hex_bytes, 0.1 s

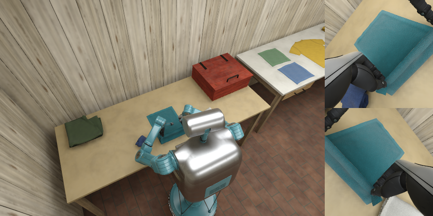R 127 1413 924, 21 92 -33, -49 39 78, 1, tips 14 35 126, 17 50 125, 5 50 125. L -53 1412 838, 13 92 -37, 31 -39 -87, 0, tips 14 -35 125, 18 -49 125, 4 -49 127. Base. Camera 2299, -3 78 62, 100 4 0

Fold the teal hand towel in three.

7F88787F2855800800FFF8008008008008008008008008007F978F7F37A3802801FFF800800800800800800800800800800800800
